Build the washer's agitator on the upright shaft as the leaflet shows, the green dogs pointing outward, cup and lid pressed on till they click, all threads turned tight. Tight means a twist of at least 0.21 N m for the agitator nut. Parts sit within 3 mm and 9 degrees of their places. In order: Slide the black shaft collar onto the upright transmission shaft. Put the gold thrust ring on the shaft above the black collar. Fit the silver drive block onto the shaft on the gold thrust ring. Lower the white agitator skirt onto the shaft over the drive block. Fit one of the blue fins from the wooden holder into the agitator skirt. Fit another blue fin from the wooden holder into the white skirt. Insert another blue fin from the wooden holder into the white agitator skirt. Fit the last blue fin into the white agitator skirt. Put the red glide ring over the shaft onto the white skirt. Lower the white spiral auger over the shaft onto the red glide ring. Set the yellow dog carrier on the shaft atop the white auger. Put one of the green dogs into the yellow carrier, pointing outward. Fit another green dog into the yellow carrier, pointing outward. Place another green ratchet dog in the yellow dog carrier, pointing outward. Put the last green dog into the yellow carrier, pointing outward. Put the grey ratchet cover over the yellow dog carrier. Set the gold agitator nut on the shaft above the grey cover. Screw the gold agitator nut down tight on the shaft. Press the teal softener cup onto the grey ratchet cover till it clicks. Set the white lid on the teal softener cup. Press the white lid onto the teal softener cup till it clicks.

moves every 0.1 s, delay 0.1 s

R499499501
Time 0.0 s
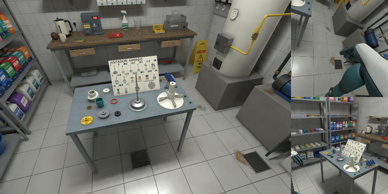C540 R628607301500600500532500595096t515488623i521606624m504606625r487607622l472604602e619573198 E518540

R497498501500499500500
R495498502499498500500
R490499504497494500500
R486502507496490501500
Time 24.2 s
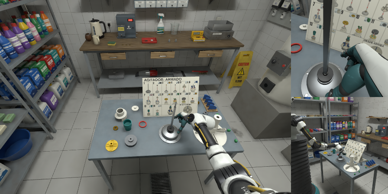C541 R551680385455589504497494600069t515488623i515601625m506543574r490540566l478540559e567618282 E482542

R515484464504481487500t500516496
R513481458505477485500t500514489i500495498
R510481454505475483500t501513485i500492488
R506482453505474482500t500506491i501489482
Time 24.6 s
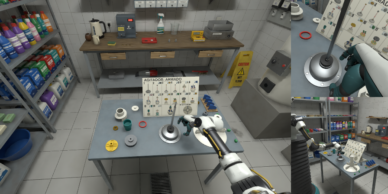C541 R557675372470596500471491595041t515510616i515589625m506543574r490540566l478540559e578617272 E482542

R503482453505473482500t500502496i501492488
R502483454504473481500t501508496i501495498m500500499r500500499l501500499
R502484455503474481500t500502497i500499497m500500501r500500501l501499500
R502485455503474481500
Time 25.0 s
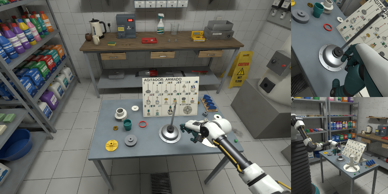C541 R559669354495600500439497579027t516518608i516577612m506543574r490540565l479540559e592612260 E482542

R503487455502474481500m500500501r500500501l500500501
R503489457501474481500t500499500
R504493462500476483500
R505496470498480487500
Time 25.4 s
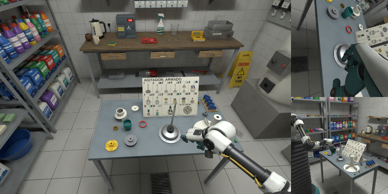C541 R561664338519598506417513555029t516516607i516577607m506543575r490540566l479539560e602603252 E482542

R504499482498488492500
R501499493
hold
hold
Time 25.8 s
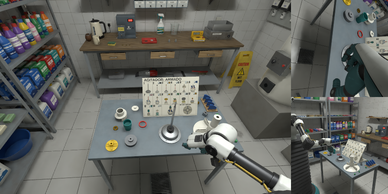C541 R563664332528596508412522542029t516516607i516578607m506543575r490540566l479539560e606598250 E482542

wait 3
R499500501
hold
R498500501
hold
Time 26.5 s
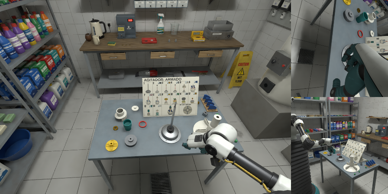C541 R563664332528596507412522542029t516516607i516578607m506543575r490540566l479539560e606598250 E482542

hold
hold
B500499502
B501498507
B503496515
